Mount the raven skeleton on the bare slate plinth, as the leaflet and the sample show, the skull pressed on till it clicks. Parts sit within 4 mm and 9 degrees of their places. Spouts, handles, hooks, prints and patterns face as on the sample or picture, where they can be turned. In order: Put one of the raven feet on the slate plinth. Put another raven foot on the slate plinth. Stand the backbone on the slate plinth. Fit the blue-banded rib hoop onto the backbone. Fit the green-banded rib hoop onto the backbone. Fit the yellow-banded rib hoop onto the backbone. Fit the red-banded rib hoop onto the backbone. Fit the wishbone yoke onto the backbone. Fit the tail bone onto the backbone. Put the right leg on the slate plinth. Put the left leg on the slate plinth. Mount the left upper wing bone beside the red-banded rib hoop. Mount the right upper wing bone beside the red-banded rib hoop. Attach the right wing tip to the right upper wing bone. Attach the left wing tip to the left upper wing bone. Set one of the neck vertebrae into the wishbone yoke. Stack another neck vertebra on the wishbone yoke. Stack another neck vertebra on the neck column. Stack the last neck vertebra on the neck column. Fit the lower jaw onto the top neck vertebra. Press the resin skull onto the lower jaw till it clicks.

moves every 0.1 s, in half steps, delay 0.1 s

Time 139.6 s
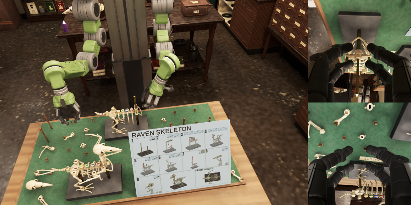C544 R389700430506598481595500530022t518481646i518519647m482519647r482481647e398670512 L479700455454589494514501401023t518520647i518480646m482481646r482519646e503670531

B504537544
B505548558
B505556567
B505561572
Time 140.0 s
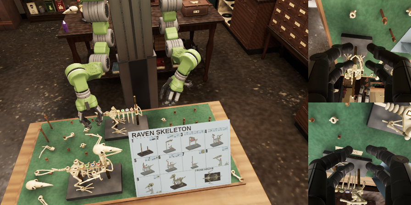C544 R423700424509598482591500542022t518481646i518519647m482519647r482481647e418670507 L509700460456589488527501404023t518520647i518480646m482481646r482519646e520670538

B505560572
B505556567
B504547558
B503536544
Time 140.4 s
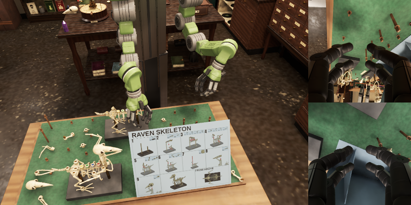C544 R478700424511598483581501559022t518481646i518519647m482519647r482481647e455670504 L556700477458588479546501411023t518520647i518480646m482481646r482519646e550670555

B502522528
B502510513
B506508512
B513516525
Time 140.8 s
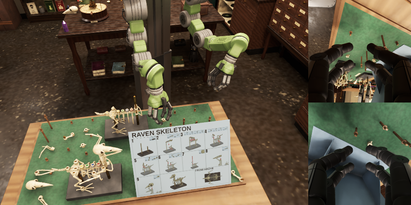C544 R497700427513598484576501565022t518481646i518519647m482519647r482481647e472670505 L570700485460588476552501415023t518520647i518480646m482481646r482519646e561670564

B522529544
B528539558
B533547568
B535550572
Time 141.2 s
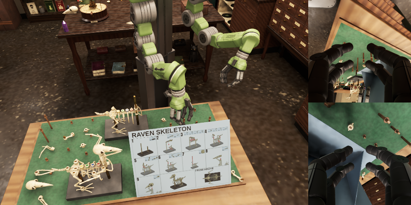C544 R529700426516598486567499574022t518481646i518519647m482519647r482481647e493670501 L595700493464589472563500422023t518520647i518480646m482481646r482519646e575670570

B535550573
B532546568
B527539559
B521530545
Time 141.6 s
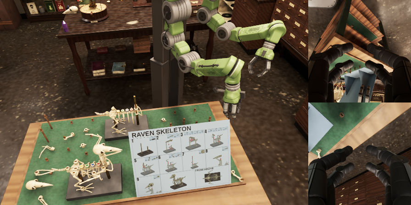C544 R587700435517598489551501586022t518481646i518519647m482519647r482481647e533670501 L637700514469588465577501436023t518520647i518480646m482481646r482519646e600670585

B513519529
B506508512
hold
hold
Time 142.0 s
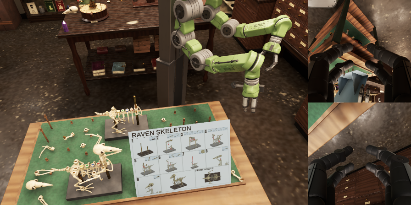C544 R605700442518598490545501589022t518481646i518519647m482519647r482481647e551670505 L649700524472588462581501442023t518520647i518480646m482481646r482519646e610670594

hold
hold
hold
hold
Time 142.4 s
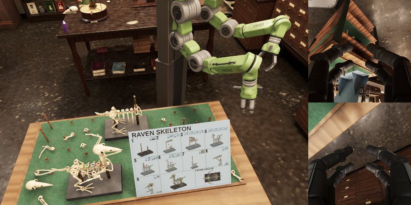C544 R602700440518598491545500589022t518481646i518519647m482519647r482481647e551670504 L647700523473589463581501442023t518520647i518480646m482481646r482519646e610670594

hold
hold
hold
R494500499
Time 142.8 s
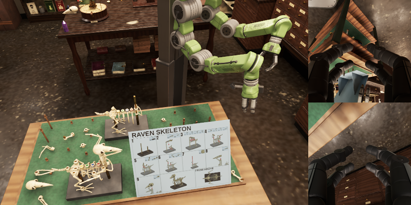C544 R604700441518598491545500589022t518481646i518519647m482519647r482481647e551670504 L648700523472589463581501442023t518520647i518480646m482481646r482519646e610670594

R495502491498504501500
R494508483496510500500
R490514464492518503500
R485522448488524503500
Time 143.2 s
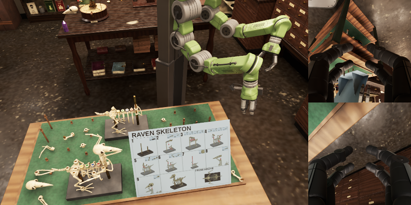C544 R602701438517598488549502587022t518481646i518519647m482519647r482481647e551671504 L648700523472589463581501442023t518520647i518480646m482481646r482519646e610670594

R480526437486530504500
R477528432486534504500
R477528429486534504500
R477530429483534503500
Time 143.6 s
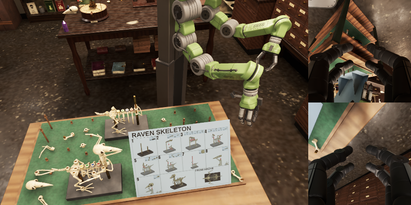C544 R598707425511597477566510575022t518481646i518519647m482519647r482481647e552674500 L648700523472589463581501442023t518520647i518480646m482481646r482519646e610670594

R477530429483534503500
R478528431483534503500
R478528431484534505500
R478530431484534505500
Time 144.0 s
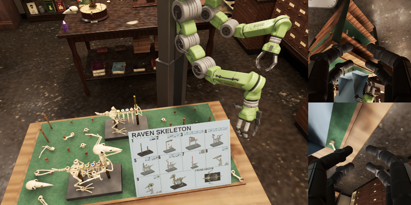C544 R594713409501594466581519556022t518481646i518519647m482519647r482481647e554675495 L648700523472589463581501442023t518520647i518480646m482481646r482519646e610670594

R478530431483534503500
R478528434483532503500
R476528442488524503500
R472532451492516503500
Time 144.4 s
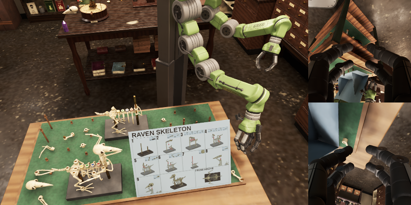C544 R590720395490590458591526534022t518481646i518519647m482519647r482481647e557674488 L648700523472589463581501442023t518520647i518480646m482481646r482519646e610670594

R470534460494510501500
R470534467
R473530475
R478522483
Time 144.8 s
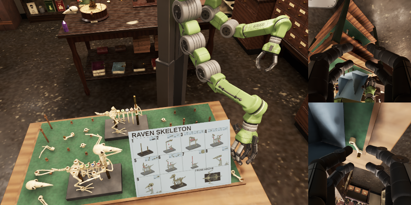C544 R584727386486589456592528527022t518481646i518519647m482519647r482481647e557672483 L648700523472589463581501442023t518520647i518480646m482481646r482519646e610670594

R488512491
hold
hold
hold
hold
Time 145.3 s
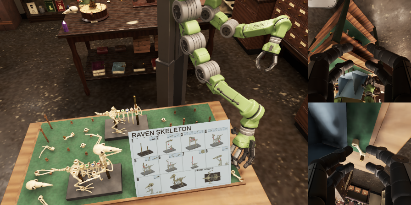C544 R582729384486589456592528527022t518481646i518519647m482519647r482481647e556672481 L648700523472589463581501442023t518520647i518480646m482481646r482519646e610670594

hold
R499496503
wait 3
R496506498500498500500
R494514490500496500500
R492522484500494500500
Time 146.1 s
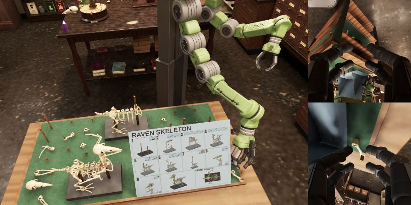C544 R582730383487589456592528528022t518481646i518519647m482519647r482481647e556672481 L648700523472589463581501442023t518520647i518480646m482481646r482519646e610670594

R491522482500494500500
R490520487500494500500
R492514491
R494512494
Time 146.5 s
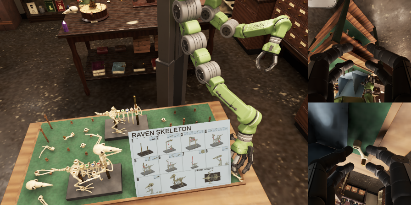C544 R580735380488589456591528532022t518481646i518519647m482519647r482481647e556671478 L648700523472589463581501442023t518520647i518480646m482481646r482519646e610670594

R493510493
R492512495
R494510494
R496506498
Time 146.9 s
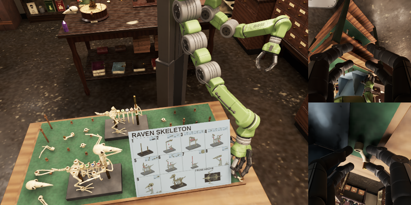C544 R579738378489589455591528532022t518481646i518519647m482519647r482481647e556670476 L648700523472589463581501442023t518520647i518480646m482481646r482519646e610670594

hold
hold
Rt500502500i500498500m500497500r500503500
Rt500504500i500496500m500495500r500505500
Rt500504500m500495500r500505500
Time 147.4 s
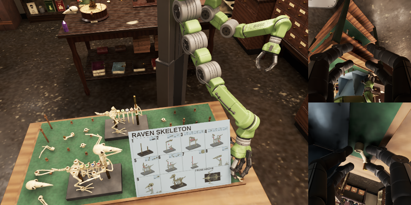C544 R579738377489589455591528532021t518481646i518519646m482519647r482481647e556669475 L648700523472589463581501442023t518520647i518480646m482481646r482519646e610670594

Rt500504500i500496500m500495500r500505500
Rt500504500i500496500m500495500r500505500
Rt500499500i500501500m500495500r500506500
Rm500495500r500506500
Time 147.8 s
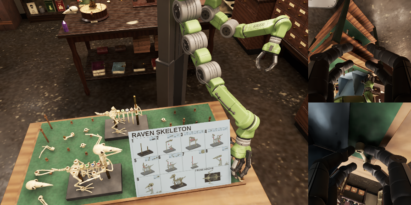C544 R579739377489589455591528532015t518485647i518516647m482513647r482487647e556669475 L648700523472589463581501442023t518520647i518480646m482481646r482519646e610670594

Rm500495500r500506500
Rm500495500r500505500
Rt500503499i500497499m500496498r500504498
Rt500509497i500489496m500489494r500511494
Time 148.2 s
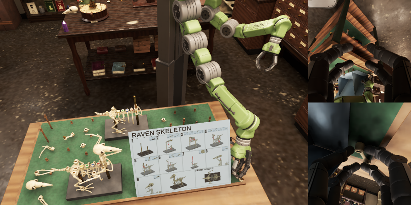C544 R579739377489589455591528532017t518483647i518516646m482508647r482493647e556669475 L648700523472589463581501442023t518520647i518480646m482481646r482519646e610670594

Rt500510496i500486495m500487493r500514492
Rr500513494
Rt500508497i500487495r500513494
Ri500486495m500487494
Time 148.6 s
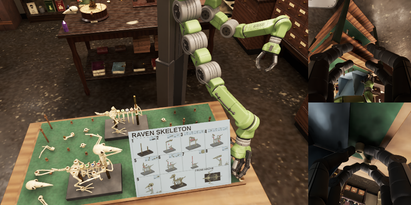C544 R579739377488589455591528532012t518486646i518514646m482506646r482495646e556669475 L648700523472589463581501442023t518520647i518480646m482481646r482519646e610670594

Rt500509497r500514493
Ri500486494m500486493
R499494503t500510496i500485494m500485493r500515492 L500498504
R503488508t500511496i500484494r500516492 L506500510503496501500
R507480515t500511495i500483493m500484492 L513500520504490500500
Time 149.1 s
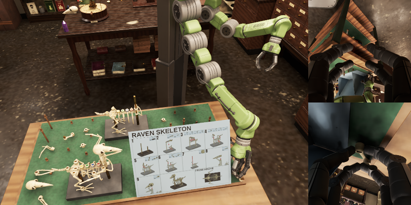C544 R579738377488589455591528532012t518486646i518514646m482506646r482495646e556669475 L648700523473589463581501442023t518520647i518480646m482481646r482519646e610670594

R510474520t500512495m500483492r500517491 L523500533507480500500
R511470521i500482492m500483491 L533500546512474500500
R517462527m500482491r500518491 L540500553514468500500
R520454532t500512495i500481492r500519490 L542502556514466500500
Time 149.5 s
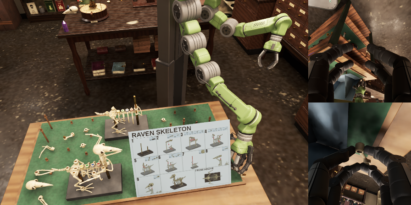C544 R581733381489589455591528532011t518487646i518514646m482506646r482495646e555671479 L654700530478591465589504454023t518520647i518480646m482481646r482519646e610670596

R523446537t500514494i500479490m500480489r500520489 L543502558513464499500
R525440541t500516493i500476489m500477488r500523487 L545500557512464497500
R529438548503496501500t500518492i500474487m500475486r500525485 L545500557512464497500
R533438553504488500500t500518491i500472485m500474484r500527483 L543502558513464499500
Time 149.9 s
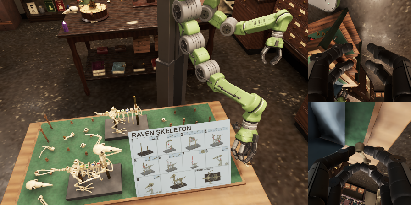C544 R586722388489589455590528532011t518487646i518514646m482506646r482496646e556673484 L663701541487594469597507479023t518520647i518480646m482481646r482519646e610669598

R539434563505478497500 L543502558511464498500
R541432571509470495500i500473486 L542502556510464496500
R541434574511464495500 L542502556510464496500
R536440569511462495500 L542502556510462496500
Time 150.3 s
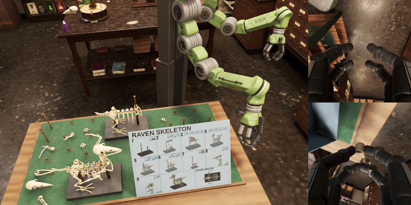C544 R594709401498591458584524548011t518487646i518514646m482505645r482496646e556674490 L672701553495596473600506505023t518520647i518480646m482481646r482519646e610669601

R526454561511462498500 L544502555509462495500
R518466552510462501500 L544502555507464496500
R512472546511460503500 L540502553507466496500
R510472546510460501500 L537500548506468494500
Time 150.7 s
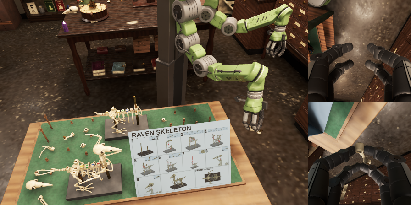C544 R599701413509593465569520570011t518487646i518514646m482505645r482496646e555673495 L681702564503598478595504531023t518520647i518480646m482481646r482519646e612670602

R508472547510462501500 L528500537504474495500
R508474547510462501500 L519500526502482496500
R510474546509462504500 L508500514
R510474546509462504500 L501500506
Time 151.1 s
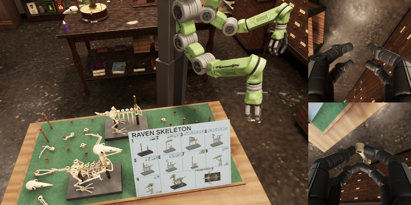C544 R602695423517595474547515587011t518487646i518514646m482505645r482496646e554670497 L687702571510598482589500546023t518520647i518480646m482481646r482519646e613672604

R511474548510462501500
R510474546510462501500
R510474546510462501500
R510474546508462502500
